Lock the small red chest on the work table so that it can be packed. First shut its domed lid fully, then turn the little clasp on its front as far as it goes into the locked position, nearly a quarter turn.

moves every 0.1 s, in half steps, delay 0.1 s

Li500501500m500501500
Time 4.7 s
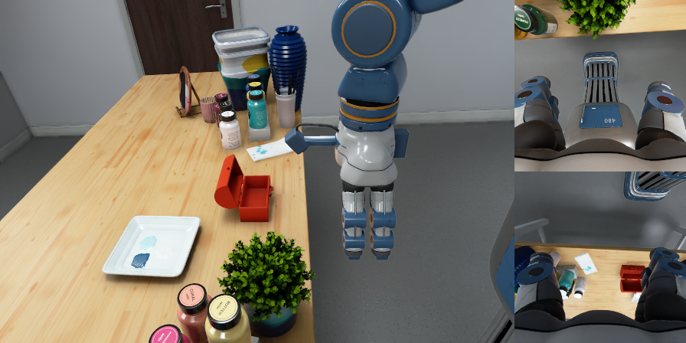C535 R550562449500600500492500400115t500428616i515570617m485570617e607473409 L522573331500600500508500600115t500572616i515429617m485429617e578473301

R496502498500502500500t500502500i500499500m500499500 L500500502502502502500t500499500
R491506493500506500500t500506503i500495502m500495502 L500500506504504504500
R479510486498514502500t500501500i500498500m500498500 L497500512507508509500t500497500i500501500m500501500
R466516479498520502500t500504500i500496500m500496500 L495502518513512511500t500495503i500505502m500505502
R454522472498526502500t500502499i500497499m500497499 L494504524517516515500t500498500i500503500m500503500
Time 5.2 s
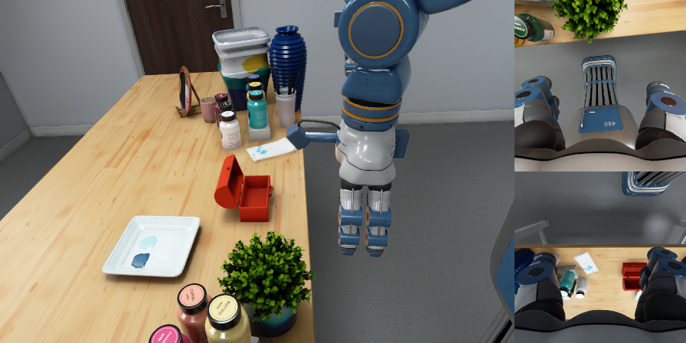C535 R546564447499600499485499401114t500431617i515567618m485567618e605474410 L522573333495600505513496599115t500570616i515431618m485431618e578473300

R447526467498530504500t500503499i500497499m500497499 L492504529518520520500t500496500i500504500m500504500
R443528465498532504500t500503499i500497499m500497499 L491504533520522522500t500498499i500503499m500503499
R443530465498534504500t500504499i500496499m500496499 L491504535520520522500t500497499i500503499m500503499
R443530465498534504500t500504500i500496500m500496500 L489506537518520522500t500497499i500503499m500503499
R443530463498534504500t500505500i500495500m500495500 L489508541516520523500t500497501i500502501m500502501
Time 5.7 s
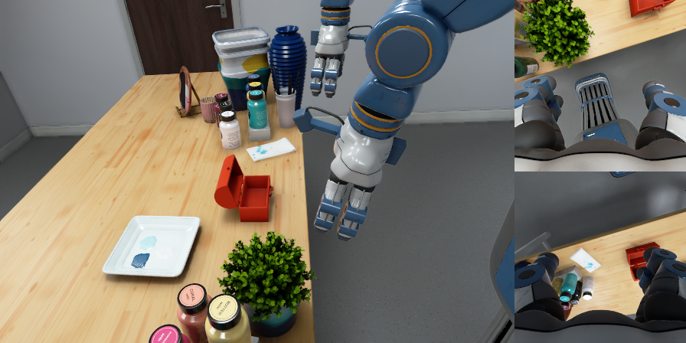C535 R531572438496600498456496410103t500436616i515562617m485562617e595479410 L519574342480595524533483593106t500565616i515437618m485437618e578471295

R441528463498534504500t500505500i500495500m500495500 L486510545516520525500t500488502i500510502m500510502
R443528465498534504500t500505500i500494500m500494500 L486512547516520527500t500498501i500502501m500502501
R443528465498534504500t500506500i500495500m500495500 L486516549514518529500t500492501i500508501m500508501
R443530465498532504500i500494500m500494500 L486520553514518529500t500504499i500496499m500496499
R443530465498532504500t500509500i500495500m500495500 L483524555514516529500t500504498i500497498m500497498
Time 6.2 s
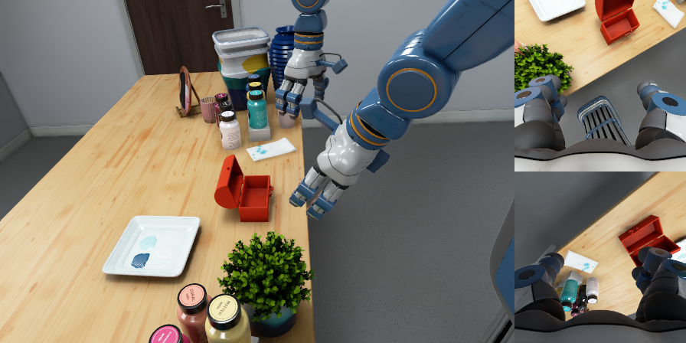C535 R515580427492600497430493429089t500443616i515555617m485555617e583485407 L515578355463583542554482582092t500558618i515443619m485443619e573475295

R443528465498534504500t500505500i500494500m500494500 L479530554513514531500
R443528465498534504500t500509500i500495500m500495500 L479538556511510533500
R443528465498534504500t500505500i500494500m500494500 L477546558511506533500
R443530467498534504500t500504500i500495500m500495500 L477556556509502533500i500499500m500499500
R441530465498532504500t500505500i500495500m500495500 L476564552507498535500e496580596
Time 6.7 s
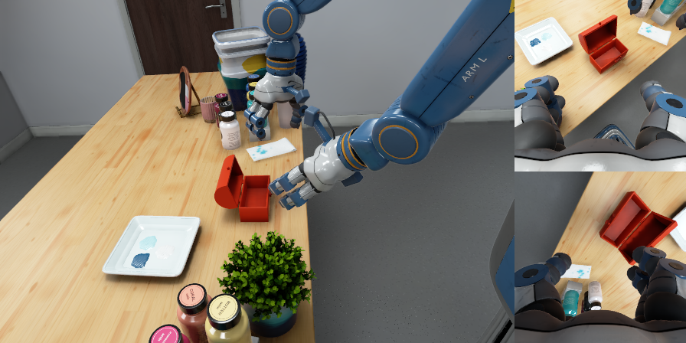C535 R499588418489599498411489456073t500452616i515548617m485548617e570494401 L509589371446563555566492574100t500563616i515439617m485439617e566487308

R443528463498532504500t500505500i500495500m500495500 L476572544505492535500e506594603
R445528463498534506500t500505500i500495500m500495500 L479578536505486533500e514602597
R443528465498534506500t500502500i500498500m500498500 L482578527502480530500e521608588
R443528465498534504500t500507499i500494500m500494500 L485576517500476528500e528608577
R447526467498530504500t500501500i500497500m500497500 L487568509498476524500
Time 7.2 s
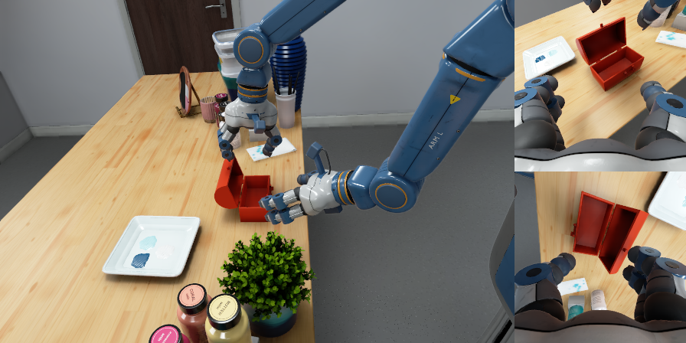C535 R482596408485599500402485487063t500457616i515543617m485543617e558506392 L503609381424542549557509581101t500563616i515439617m485439617e567512333

R454524470498526504500t500506499i500495500m500495500 L490558505496476520500
R466518477498520502500t500499500i500499500m500499500 L494542501497480516500
R477510486500514502500 L498528500497488510500
R489504493500508502500i500501500m500501500 L500516500498494504500
R496500496 L500504500500496502500
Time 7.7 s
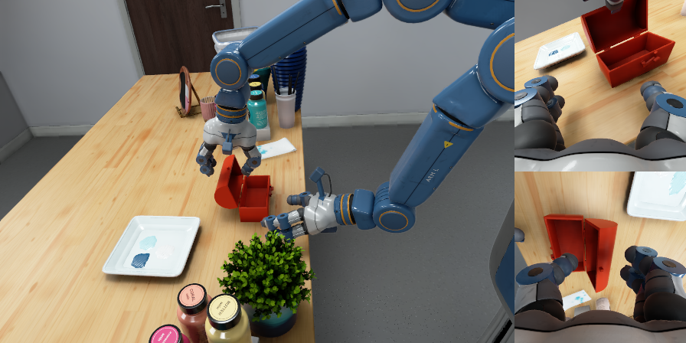C535 R472602402483599502402483507057t500460616i515539617m485539617e552518385 L501622382411531534541519589101t500563616i515439617m485439617e573533343

hold
R502500500 L502500500
hold
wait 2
R502498502
hold
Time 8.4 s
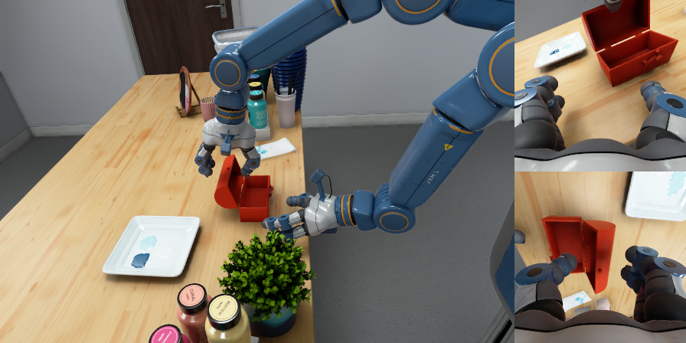C535 R472602401483598501402483508058t500459616i515540617m485540617e551519385 L501622382411531533540519590101t500563616i515439617m485439617e573535344

hold
R500502500 L498500500
R500514500 L490504505
R502528500 L479508510
R500544500 L469514513
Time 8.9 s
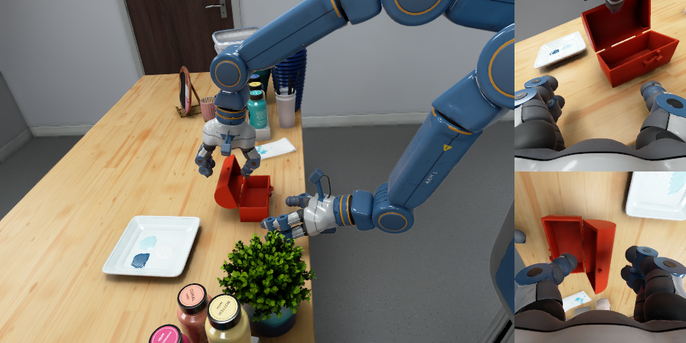C535 R472603402483598501402482508058t500459616i515540617m485540617e551520385 L500623383411531533540519590101t500563616i515439617m485439617e573536343

R500554502 L463516515
R502556502 L469514511
R504548500 L479508508
R506530499500500500500 L490502505
R510512499500500498500 L496498502
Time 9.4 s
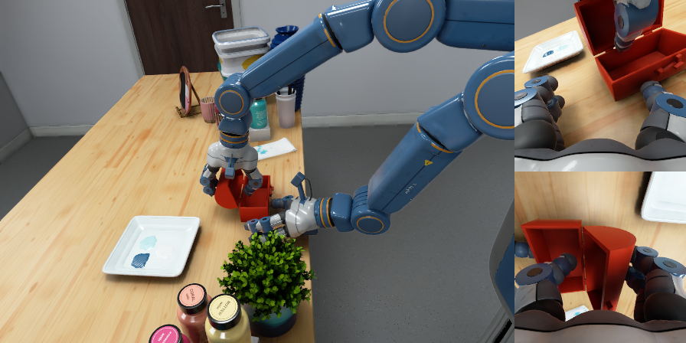C535 R472617402483598501402483508058t500459616i515540617m485540617e550529386 L492627386411531533540519590101t500563616i515439617m485439617e570544341

R512496499500500494500 L500500500
R512484499499500492500
R512478499499500490500
R514476499499500488500m500499500
R516478499499500488500i500499500
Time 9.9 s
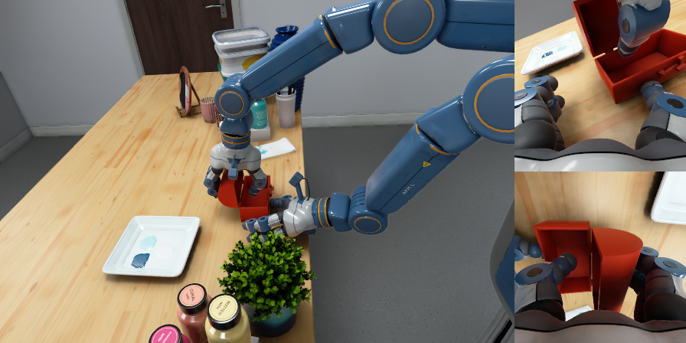C535 R475616402488599501401488508059t500459616i515540617m485541617e549529385 L491627387411531533540519590102t500563616i515439617m485439617e570544341

R516480499499500490500
R518482497499500490500 L502500502
R520486498499500490500 L503500506t500499501
R518496497500500494500 L507500515
R514506499 L508500523
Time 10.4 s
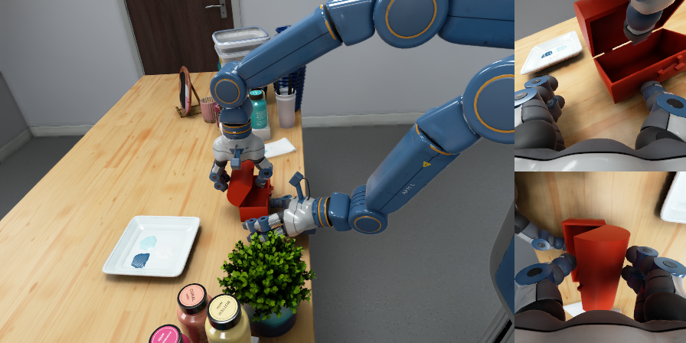C535 R479611401499600500400499508058t500459616i515540617m485540617e550527385 L491627387411531533540519590102t500563616i515439617m485439617e570544341

R512514499500500498500 L508500527
R512518499 L506498529t500500499
R510522499 L504498530
R508522501 L504500528e513516507
R508522499 L504500522
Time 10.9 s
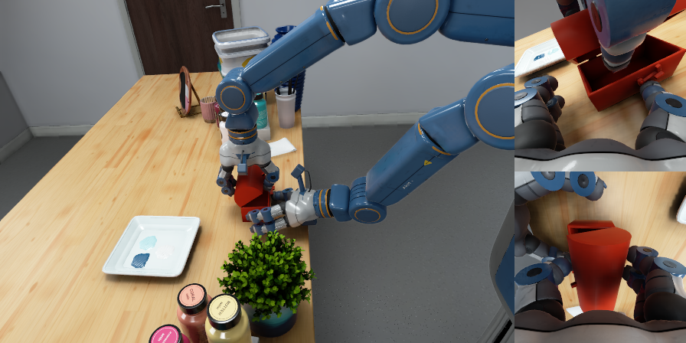C535 R482615401500600500400500508059t500459616i515540617m485540617e550526385 L493627394411531533540519590101t500562616i515439617m485439617e572548343

R508518499 L503498516
R508514499 L501498508
R506512500
R504510500
R502512500
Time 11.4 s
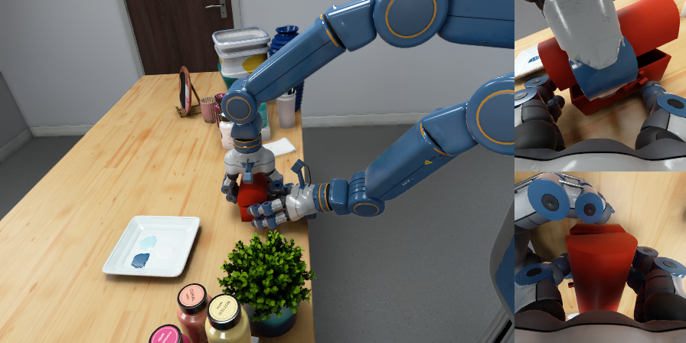C535 R484619401500600500400500508059t500458616i515540617m485540617e550527385 L493627398411531533540519590101t500562615i515439617m485439617e574550344

R502514500 L500500500
R502518498
R500522498
R500522498t500501500
R500518500t500503500i500497500m500497500
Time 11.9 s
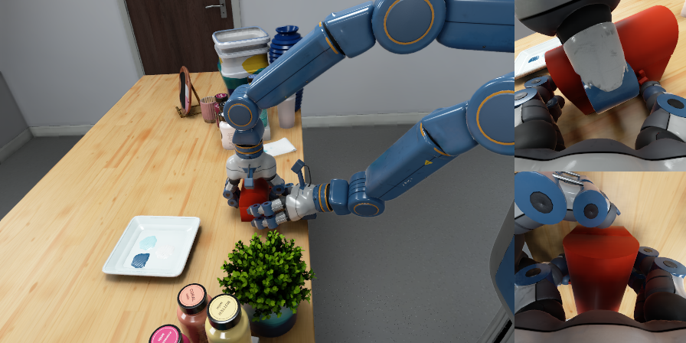C535 R485623401501600500400500508061t500457616i515541617m485541617e549530386 L493627398411531533540519590101t500562615i515439617m485439617e574550343

R500514500t500504500
R500508500
hold
hold
R502506502t500509499i500494499m500494499 L498498502
R504512502t500516496i500488497m500488497 L496498502
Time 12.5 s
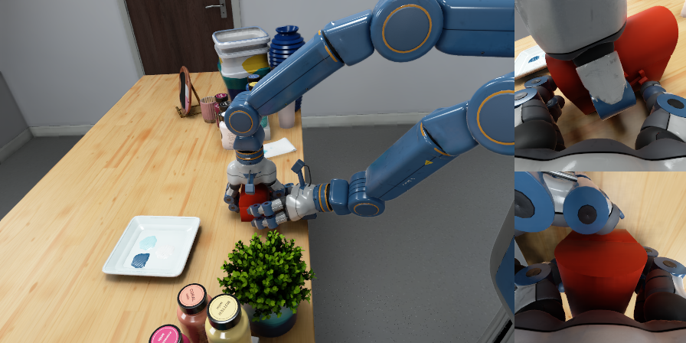C535 R485626401500600500400500508061t500457616i515540617m485540617e549532385 L493627398411531533540519590101t500562615i515439617m485439617e574550343

R504518502t500523492i500481495m500481495 L494500501
R504526502500498500500t500523492i500481495m500481495 L492498501502498498500
R504530502t500523492i500480495m500480495 L494496500508496497500
R504532502 L494496498512496495500
R504534502 L494494498514494495500t500500501
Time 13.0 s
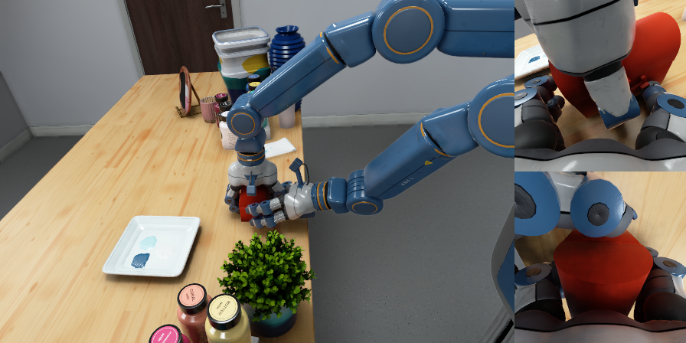C535 R485627401499600500400499507057t500459615i515539617m485539617e549533386 L492626398411531533539516591101t500563615i515439617m485439617e573550343

L496490498514494495500
R504532502 L496490496514496495500
L494492496514496495500t500497501
L494492496512494495500
L494492496512494495500t500496501
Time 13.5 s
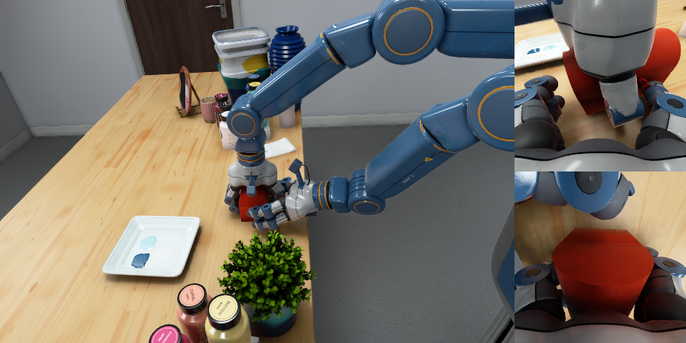C535 R485627401499600500400499507057t500459614i516539617m485539617e549533386 L493624397411531533536503593104t500565615i515439617m485439617e572547342

L493494493510496495500
L493496491510496497500t500496501
L493496491508496497500t500495501
L493498489506498497500
L491498487506498499500
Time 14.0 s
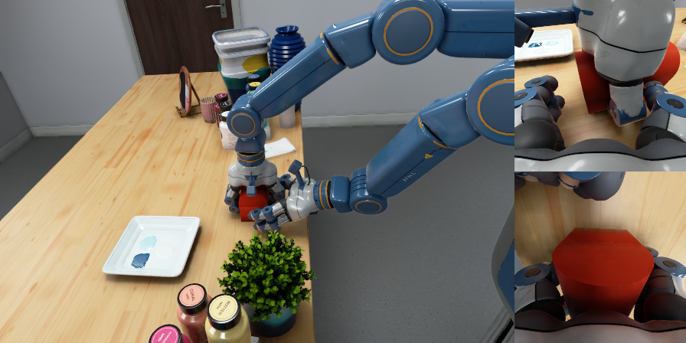C535 R485627401499600500400499507057t500459614i516539617m485539617e549533386 L493622395411531533532493594103t500564615i515439617m485439617e570544341

L489500485t500494501
L489502483t500493502
L489502483t500491503
Lt500490503
Lt500488503
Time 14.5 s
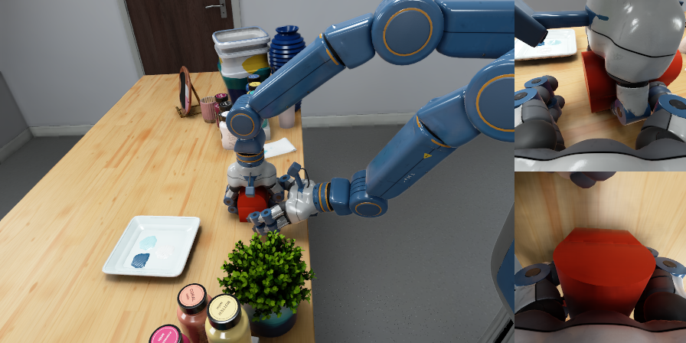C535 R484627401498600500400498508057t500459614i515539617m485539617e549533386 L492622393411530533532491594106t500568614i515439617m485439617e569543340

Lt500486504
Lt500485504
Rt500517496i500485497m500485497 L493502491t500484504
R509528507t500506499i500494499m500495499 L496502498
R509524507t500499500i500499500m500500501 L502502502t500487504i500497500m500497500
R507514509t500498500i499500500m500501500 L509500507t500495505i500491500m500491500
R507508507t500498500i500501500m500501500 L519496508i500493501m500493501
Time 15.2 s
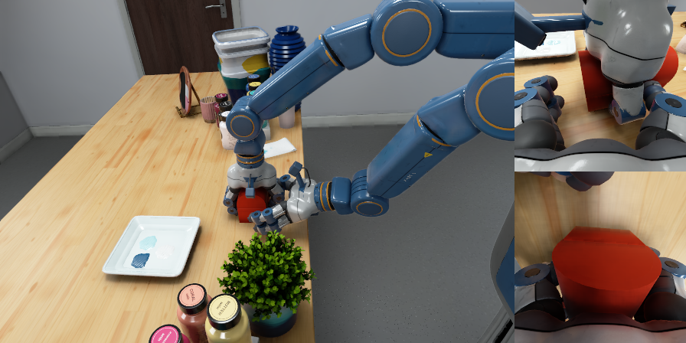C535 R484628401499600500400499507060t500458614i516541617m485541617e549534386 L493622394411530533532491594102t500562617i515437617m485437617e569542341

R507500507t500498500m500501500 L532488501t500500503e517474515
R506494504t500494500i500505500m500505500 L541480491t500504499i500498500m500498500
R504482502t500489501i499512500m500512500 L545470486t500509497
R502468498t500486501i499515500m500515500 L547464484t500510496
R500452498i500511500m500512500 L546460484
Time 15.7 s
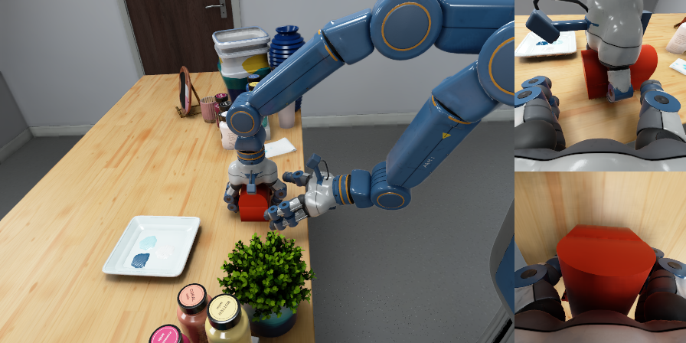C535 R485626402500600500400500507075t500451615i515548617m485548617e549531386 L503617392411531533532491594113t500566619i515430618m485430618e573534344

R502444500i500506500m500507500 L546462484
R500430500 L537470487
R500420500m500501500 L527478492
R502414500 L512488495
R500414500 L504496498
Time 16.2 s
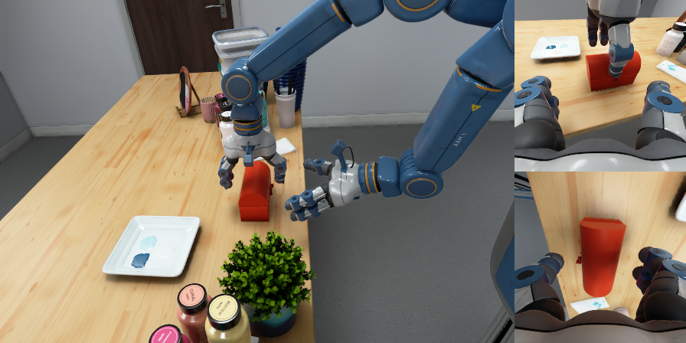C535 R485607401500600500400500507092t500442616i515556617m485557617e552518386 L513608389411531533532491594115t500571616i515430617m485430617e577521344

R500430500
R500452500
R502476500
hold
R500500500
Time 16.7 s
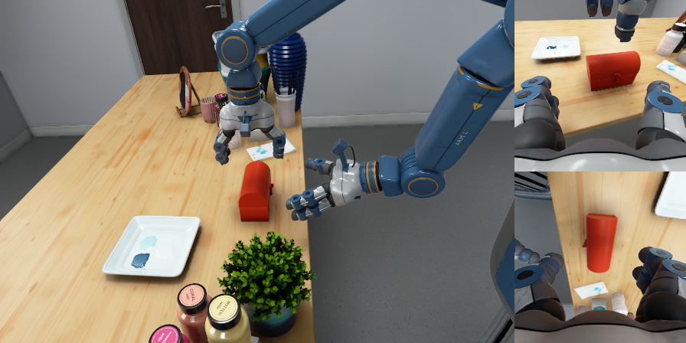C535 R485593401500600500400500507092t500442616i515556617m485557617e555508385 L513608388411531533532491594115t500571616i515430617m485430617e577520344

R500500500
hold
hold
hold
hold
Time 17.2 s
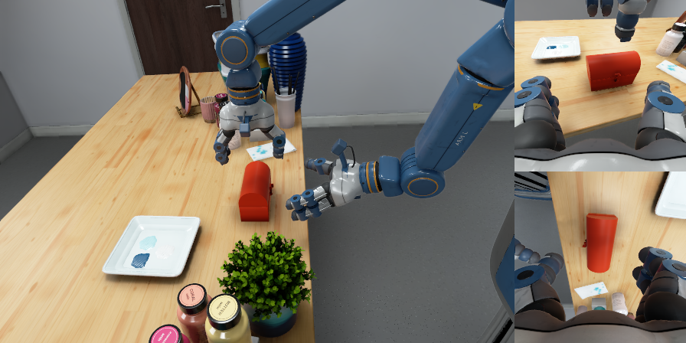C535 R485593401500600500400500507092t500442616i515556617m485557617e555509385 L513608389411531533532491594115t500571616i515430617m485430617e577521344

hold
hold
hold
hold
hold
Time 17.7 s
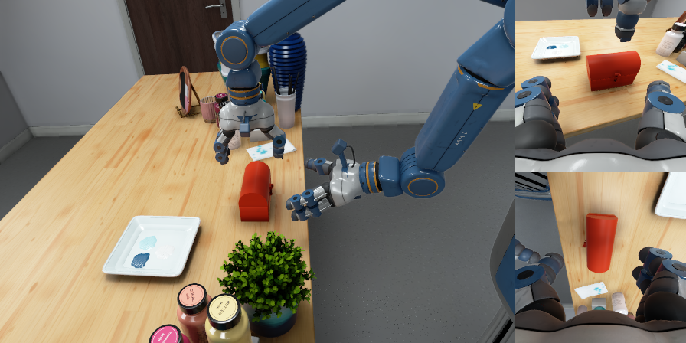C535 R485593401500600500400500507092t500442616i515556617m485557617e555509385 L513608389411531533532491594115t500571616i515430617m485430617e577521344

done
